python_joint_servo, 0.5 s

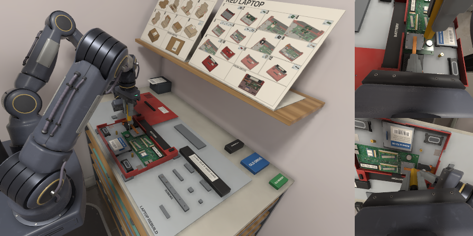R joints -29 44 17 86 -29 68 -137, 423 71 139, 0 0 -100, -26 96 0, 16. L joints 11 37 2 106 34 47 -125, 449 113 49, 0 -71 -70, -100 -1 0, 0. Torso joints 458. Base. Camera 134 -632 620, 53 64 -55, 81 -58 10
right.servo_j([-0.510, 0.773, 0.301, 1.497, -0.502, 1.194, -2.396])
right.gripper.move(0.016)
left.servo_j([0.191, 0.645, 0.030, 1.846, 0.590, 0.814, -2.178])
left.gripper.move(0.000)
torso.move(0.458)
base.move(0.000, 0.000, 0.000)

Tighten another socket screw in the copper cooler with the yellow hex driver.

right.servo_j([-0.678, 0.762, 0.048, 1.488, -0.329, 1.148, -1.334])
right.gripper.move(0.000)
left.servo_j([0.190, 0.650, 0.029, 1.847, 0.588, 0.809, -2.177])
